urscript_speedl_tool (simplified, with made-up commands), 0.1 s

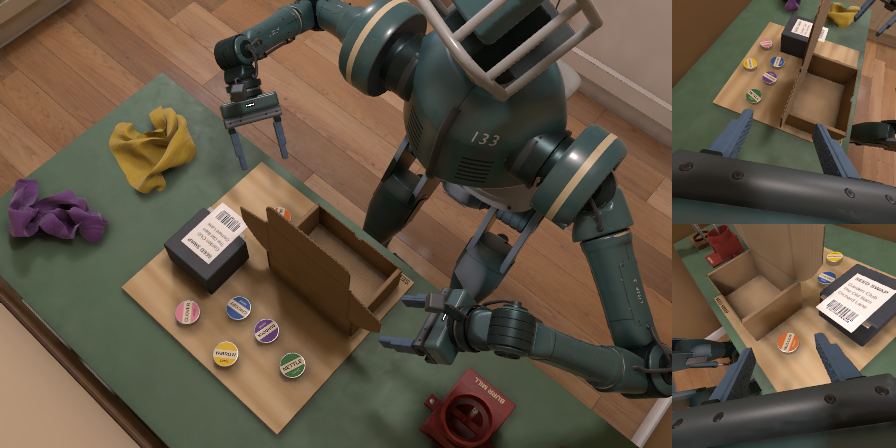R -120 1146 738, 26 60 -76, -95 1 -32, 72. L 123 1055 370, -67 67 30, 49 9 87, 72. Base. Camera 1290, 2 89 46, 100 -2 0

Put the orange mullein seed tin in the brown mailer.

right: speedl(in_tool([-0.105, -0.007, 0.186, 0.00, 0.00, 0.00]), a=5)
right: rq_move(88)
left: speedl(in_tool([-0.003, -0.004, -0.005, 0.00, 0.00, 0.00]), a=5)
left: rq_move(88)
set_base([0.000, 0.000, 0.00])
